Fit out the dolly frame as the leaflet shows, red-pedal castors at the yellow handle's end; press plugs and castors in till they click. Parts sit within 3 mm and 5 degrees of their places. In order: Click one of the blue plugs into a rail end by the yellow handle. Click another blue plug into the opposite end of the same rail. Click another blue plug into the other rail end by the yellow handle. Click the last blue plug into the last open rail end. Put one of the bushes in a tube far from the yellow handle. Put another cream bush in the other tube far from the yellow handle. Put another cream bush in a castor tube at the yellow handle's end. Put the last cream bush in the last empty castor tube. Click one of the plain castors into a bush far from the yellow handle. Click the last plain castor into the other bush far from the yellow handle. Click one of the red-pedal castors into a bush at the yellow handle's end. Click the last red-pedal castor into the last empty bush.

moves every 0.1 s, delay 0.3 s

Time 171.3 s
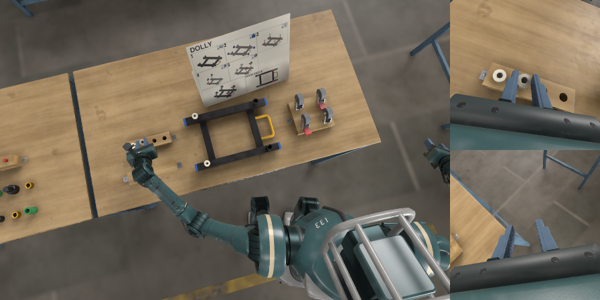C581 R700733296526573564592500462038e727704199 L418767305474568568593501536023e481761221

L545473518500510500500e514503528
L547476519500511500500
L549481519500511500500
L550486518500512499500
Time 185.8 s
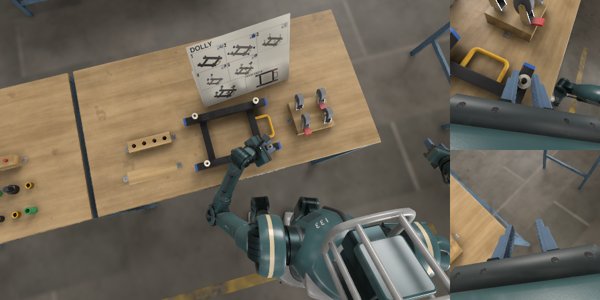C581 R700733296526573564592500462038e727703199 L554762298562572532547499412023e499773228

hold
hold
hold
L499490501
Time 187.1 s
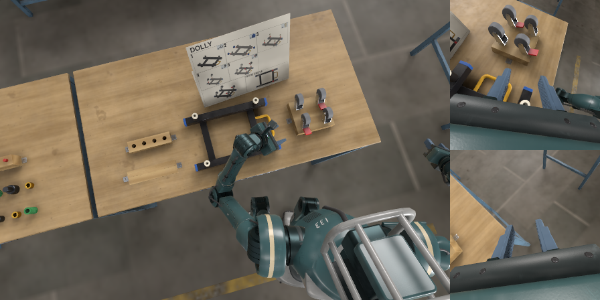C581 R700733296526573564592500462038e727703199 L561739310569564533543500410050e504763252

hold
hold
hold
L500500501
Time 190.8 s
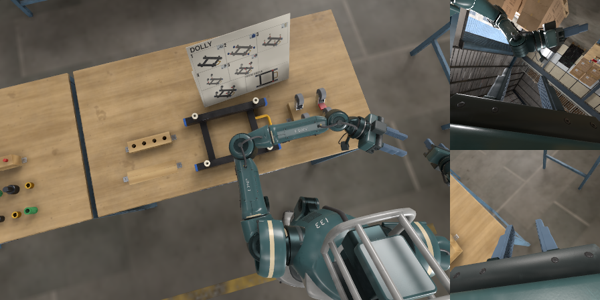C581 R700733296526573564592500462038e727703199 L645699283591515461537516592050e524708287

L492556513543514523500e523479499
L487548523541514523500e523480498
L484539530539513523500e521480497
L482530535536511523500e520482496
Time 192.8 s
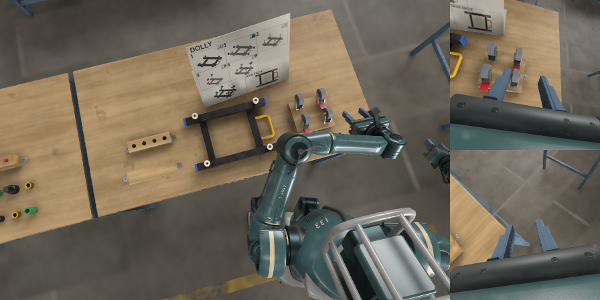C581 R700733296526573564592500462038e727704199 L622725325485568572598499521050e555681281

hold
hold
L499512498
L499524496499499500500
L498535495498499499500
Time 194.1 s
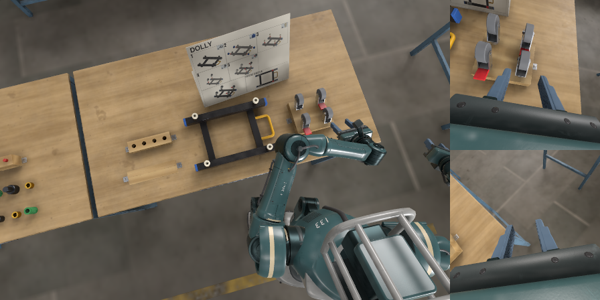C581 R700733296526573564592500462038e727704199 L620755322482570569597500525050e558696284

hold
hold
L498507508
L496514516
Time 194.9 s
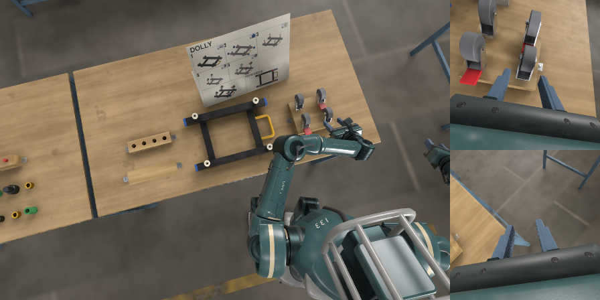C581 R700733296526573564592500462038e727704199 L618765328482571568597500525050e557702285

L498507507500500500500
hold
hold
hold
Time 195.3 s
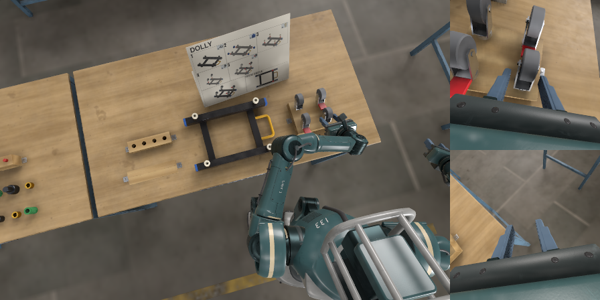C581 R700733296526573564592500462038e727704199 L616771334482570569597500525050e557705285

L500499500500500500460
L500499500500500500460
L500500500500500500460
L500500500500500500463
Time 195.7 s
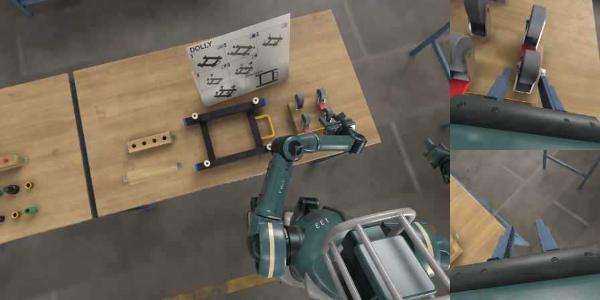C581 R700733296526573564592500462038e727704199 L616771334482570569597500525046e557705285

hold
hold
L500494500
L500482500
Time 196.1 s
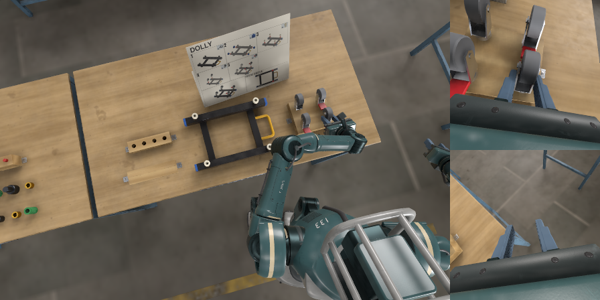C581 R700733296526573564592500462038e727704199 L616771334482570569597500525030e557705285

L500468500
L500460500
L497454501
L493449502500502500500
L481459506500507500500
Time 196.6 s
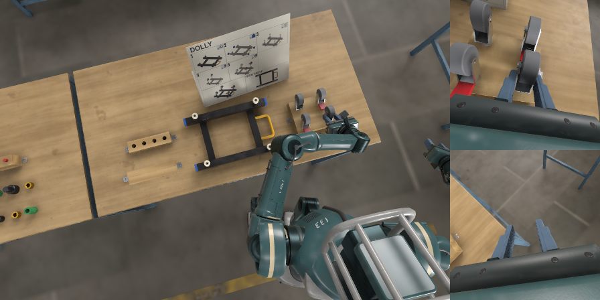C581 R700733296526573564592500462038e727704199 L616762334482570569597500525030e555699285

L464477511501513500500e448480504
L453492514501516500500e434487502
L449498514500517500500e430494497
L449500511500518500500e429497490
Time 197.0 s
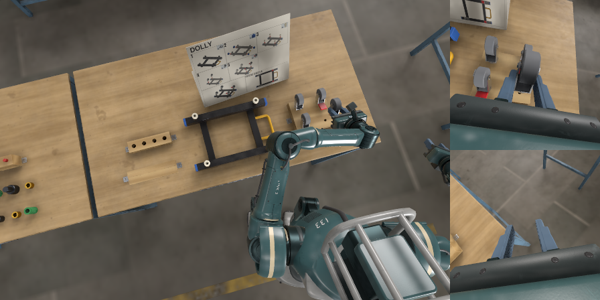C581 R701733296526573564592500462038e727703199 L611743336487570570598500518030e541688286

L449500510500518500500
L448500508500518500500
L447499507500518500500
L447499505500518500500e440506467
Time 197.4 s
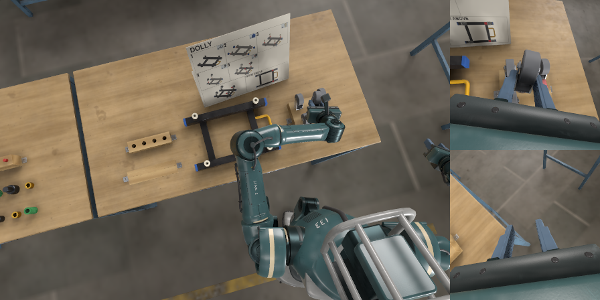C581 R700733296526573564592500462038e727704199 L589743340506570571600499492030e511687282

L448500504500518500500e448503464
L448500502501518500500
L449499501501517500500
L449500500500517501500
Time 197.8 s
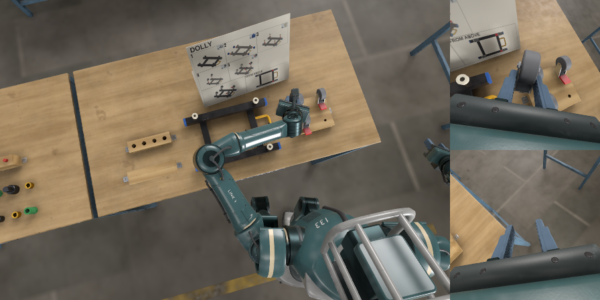C581 R700733296526573564592500462038e727704199 L566742343525570567594499466030e486689268

L450499499500517501500
L450499497500517500500
L448500496500518500500
L447501495501518500500
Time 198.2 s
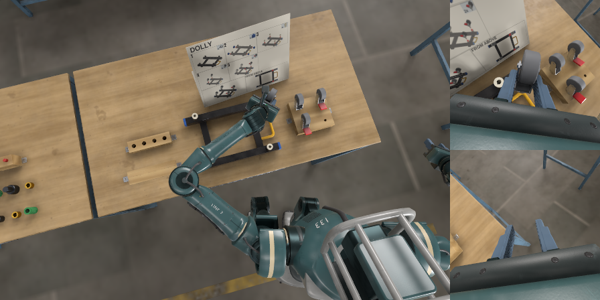C581 R700733296526573564592500462038e727704199 L544743342541570559583499444030e471694253

L448500494501517500500
L447499493501517500500
L448499492501517500500
L447500492500516500500e501501501
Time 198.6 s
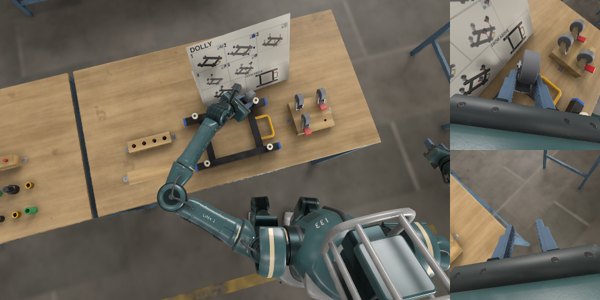C581 R700733296526573564592500462038e727704199 L522743340554569547566499425030e465701243

L447500492500516500500
L447499492501516500500
L449501492500514501500
L455502493500512501500
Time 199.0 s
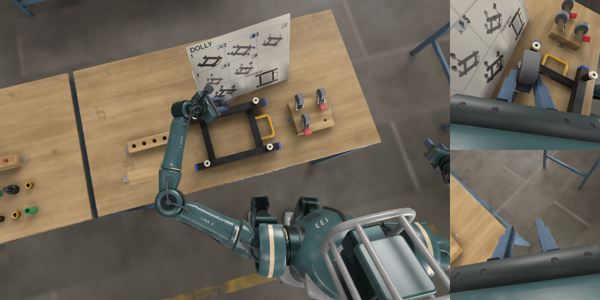C581 R700733296526573564592500462038e727703199 L499742336564569534547499412030e465703244

L471509495500509500500
L486513498500505500500
L495510500
hold
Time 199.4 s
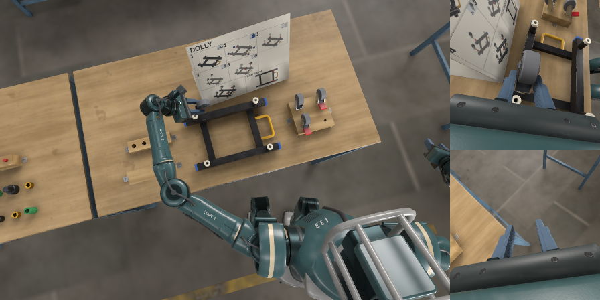C581 R700733296526573564592500462038e727703199 L478743332570568521529500404030e470704253

hold
hold
hold
hold
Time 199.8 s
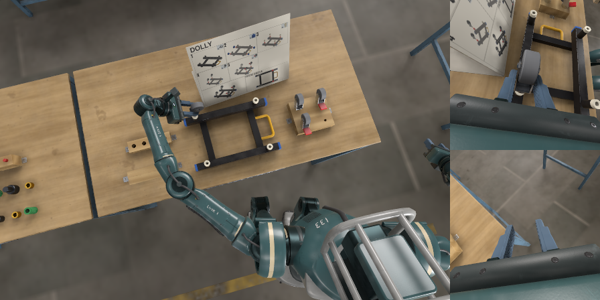C581 R700733296526573564592500462038e727703199 L476746332570569519527500404030e472705255

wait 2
L498503499
L497506497
L497508498
L499509499
L500509500
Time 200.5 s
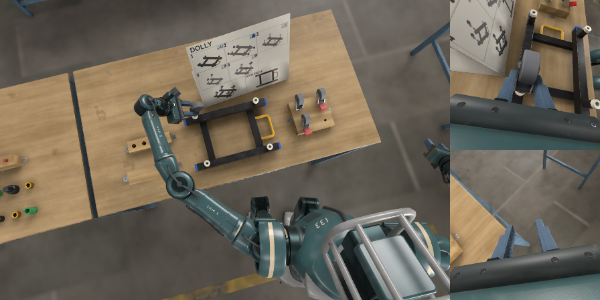C581 R700733296526573564592500462038e727703199 L476747332570569519527500404030e471706255

L500508500
L500505500
hold
hold
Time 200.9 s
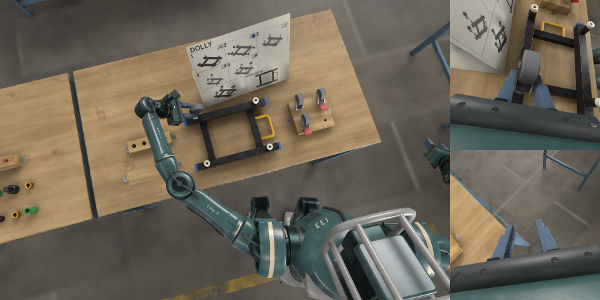C581 R700733296526573564592500462038e727703199 L475751331570569519527500404030e472707255

L500504500
L500509500
L500512500
L500511500
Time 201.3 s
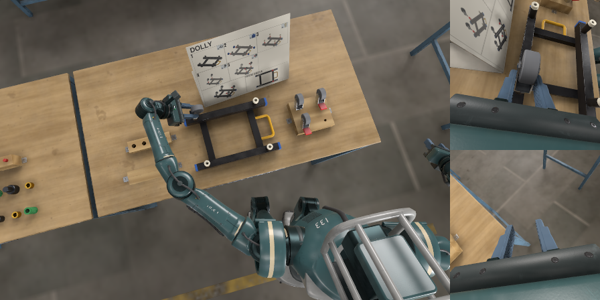C581 R700733296526573564592500462038e727703199 L475752331570569519527500404030e472708255

L500511499
L500511498
L500516498
L500521497
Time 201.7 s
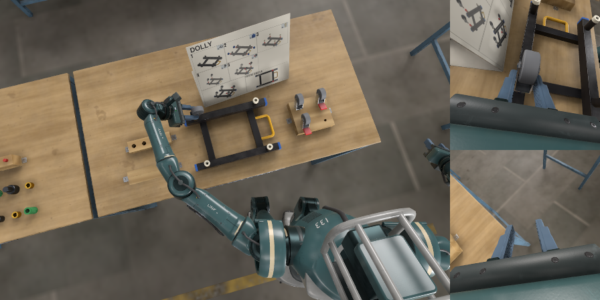C581 R700733296526573564592500462038e727703199 L475756331570569519527500404030e472710255

L500522497
L500523497
hold
L500522497
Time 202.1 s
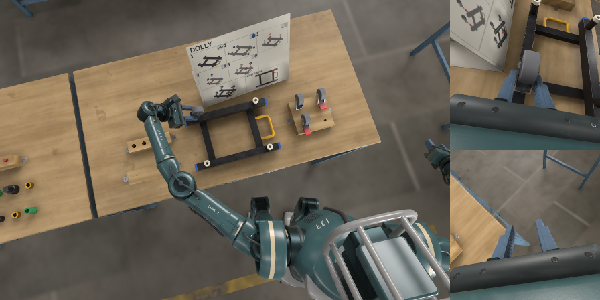C581 R701733296526572564592500462038e727703199 L475756331571567521527502404030e472710255

L500516498
L500509499
L500503500
L500498501
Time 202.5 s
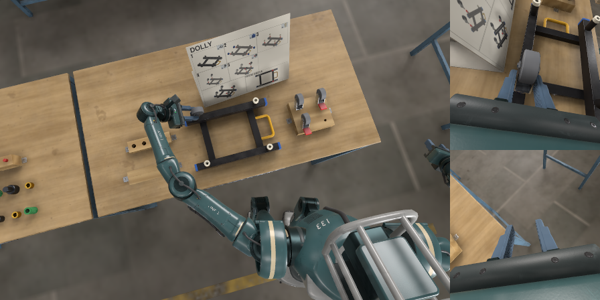C581 R701733296526573564592500462038e727703199 L475757331571567522527502404030e472711255

L500496501
hold
hold
hold
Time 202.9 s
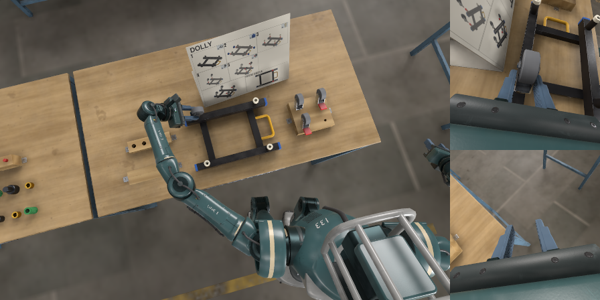C581 R700733296526573564592500462038e727704199 L475757331570568520527501404030e471710254

L500499500500500500500
hold
hold
hold
L500500500
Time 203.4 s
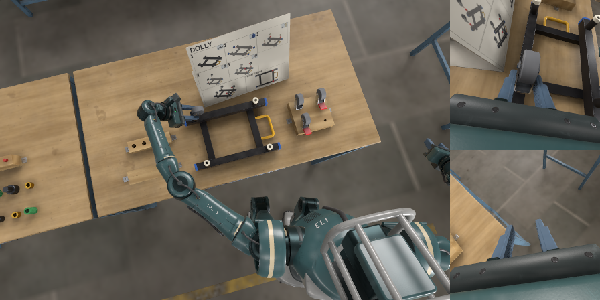C581 R700733296526573564592500462038e727703199 L475757331570568520527501404030e472710255

hold
hold
hold
L500500500500500500520
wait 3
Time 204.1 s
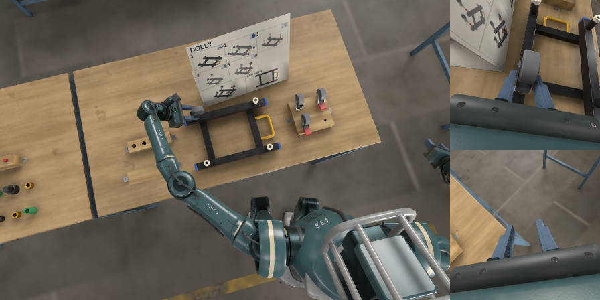C581 R700733296526573564592500462038e727703199 L475757331570568520527501404030e472710255

L499497499
L497483499499500501500
L494467499
L493456499500500500500
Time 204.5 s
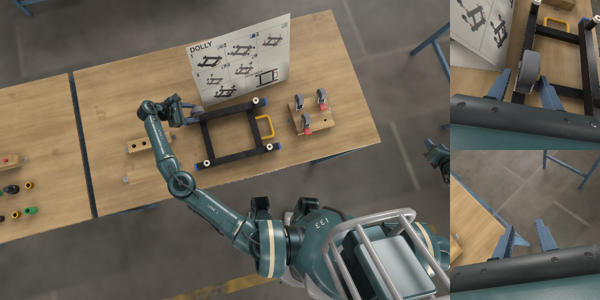C581 R700733296526573564592500462038e727703199 L475756331570568520527501404050e472710255

L497453500
L510458503499496501500
L525466507498492502500
L538481511496487503500
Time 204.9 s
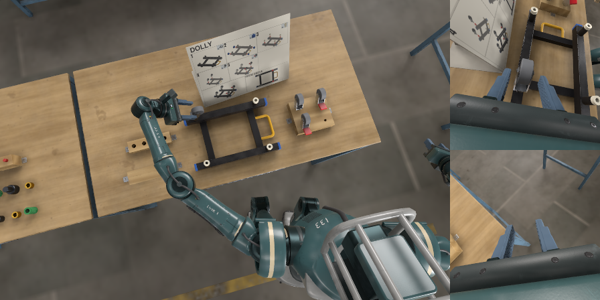C581 R700733296526573564592500462038e727703199 L473742331570568520527500404050e472703255

L548494515495483503500
L552501515495482503500e494493489
L552501514495482503500e498493494
L551501512495481503500e501493500
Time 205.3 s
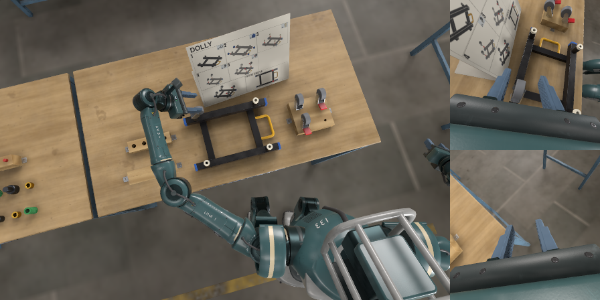C581 R700733296526573564592500462038e727703199 L485730335565572526540497408050e468699248

L550502511494481503500e505491506
L548502510494481503500e509489512
L549501509494481503500e513486517
L548501508495481503500e516484519
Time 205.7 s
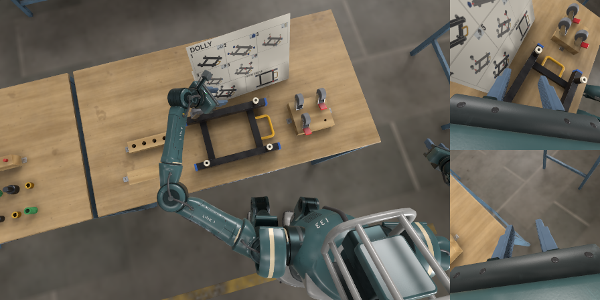C581 R700733296526573564592500462038e727703199 L506731341553577537563493423050e468696248

L546501506495481503500e520482522
L545502504494481502500e523481522
L546501503494481502500
L545501502494482503500
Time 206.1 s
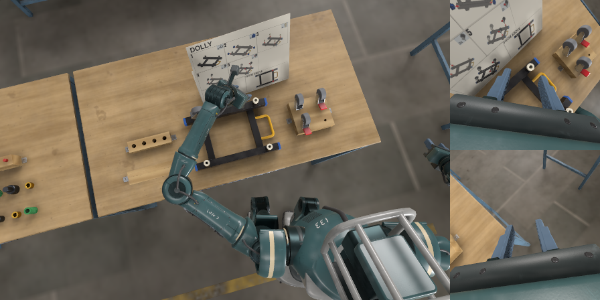C581 R700733296526573564592500462038e727703199 L527731345538582543582491444050e475689256

L546502500494482503500
L546506498495481503500
L546511497495481503500
L545518496494481503500e549489523
